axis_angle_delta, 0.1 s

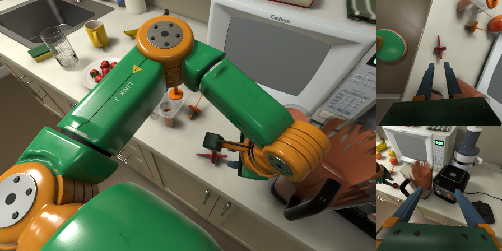R 251 -285 317, 80 27 -54, 29 -96 -4, 80. L 326 55 119, 28 29 -91, 83 40 38, 24. Camera 112 37 522, 47 31 -82, 55 -84 0

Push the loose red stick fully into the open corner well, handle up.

right position: 0.0 0.0 0.0; rotation: 0.12 -0.83 0.54 0.2
left position: -0.1 0.0 -2.1; rotation: 0.40 -0.71 0.58 8.6
